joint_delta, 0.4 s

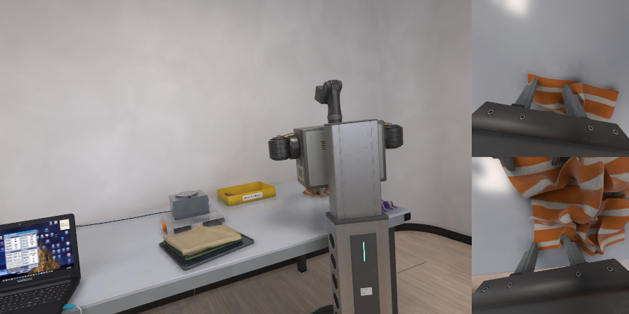R joints 90 12 -122 60 -52 15 21, 663 -165 19, 10 13 -99, 82 55 16, 49. L joints 85 -17 -114 43 -68 9 92, 595 -52 16, 8 -2 -100, 88 48 6, 50. Torso joints 705. Base. Camera -1222 456 545, 99 1 -12, 0 -99 -11

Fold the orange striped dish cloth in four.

R497493495484494513494501 L498498498495501502498501
